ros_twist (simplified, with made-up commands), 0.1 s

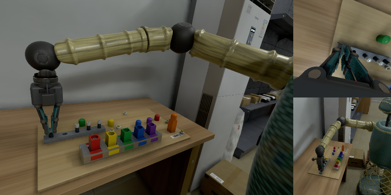R 696 375 68, 0 0 -100, -11 -99 0, 8. Camera 162 448 355, 69 -65 -30, -65 -75 13

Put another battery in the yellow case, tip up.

twist: {linear: {x: -0.002, y: -0.004, z: 0.088}, angular: {x: 0.00, y: 0.00, z: 0.00}}
gripper: {position: 0.000}
